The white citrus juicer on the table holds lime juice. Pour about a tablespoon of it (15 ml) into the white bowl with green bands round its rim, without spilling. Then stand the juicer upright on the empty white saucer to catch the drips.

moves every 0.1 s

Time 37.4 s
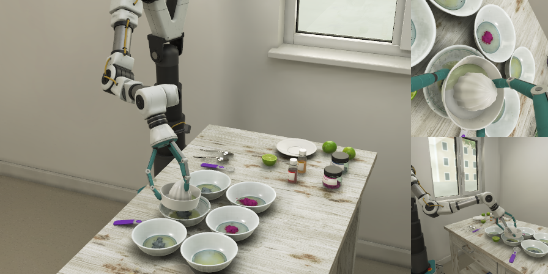C525 R479733665532580449467459415090t500438698i522515700m444535699e422690786

R500497503
R500497504
R500496507
R501495510
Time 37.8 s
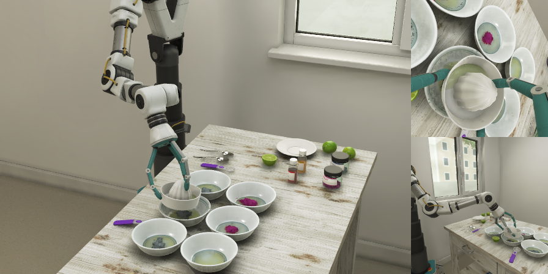C525 R479733666532580449467459415090t500438698i522515700m444535699e421690787

R502494516
R504492522
R506490529500499500500
R509487535
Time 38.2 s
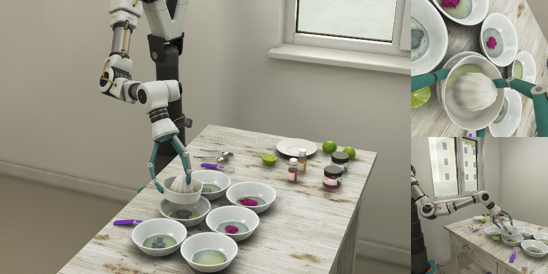C525 R481731671532580449467459415090t500438698i522515700m444535699e419693790

R513486543500498499500
R517485550501497499500
R521484554501496498500e490514520
R524483557501495498500
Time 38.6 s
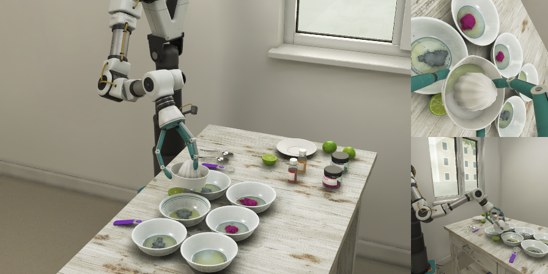C525 R487726689535580451469460414090t500438698i522515700m444535699e416699797

R527484558501494498500
R530485559501493498500
R532485558502493497500
R535487557502492497500
